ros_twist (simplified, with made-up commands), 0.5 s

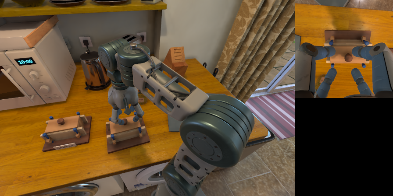R 286 386 205, 0 0 -100, 12 99 0, 57, tips 0 -38 158, 37 0 157, 0 38 158, -37 0 157. Base. Head 21 45. Camera 16 193 624, 66 25 -71, 36 -93 0

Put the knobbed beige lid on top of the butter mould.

finished: true
